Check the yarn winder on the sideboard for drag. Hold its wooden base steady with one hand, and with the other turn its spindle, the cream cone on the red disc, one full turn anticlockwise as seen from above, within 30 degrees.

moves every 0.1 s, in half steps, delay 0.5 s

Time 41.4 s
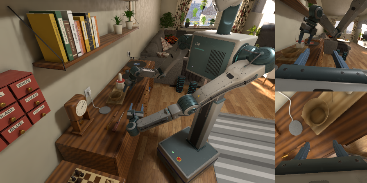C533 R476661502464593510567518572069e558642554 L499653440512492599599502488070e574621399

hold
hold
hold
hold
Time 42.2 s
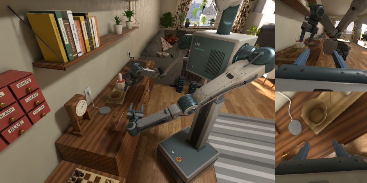C533 R477661502464593510567518572069e558642554 L499653440512492599599502488070e574621399

hold
hold
hold
hold
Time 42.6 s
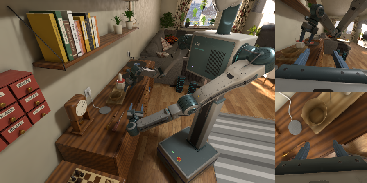C533 R477661502464593510567518572069e558642554 L499653440512492599599502488070e574621399

done
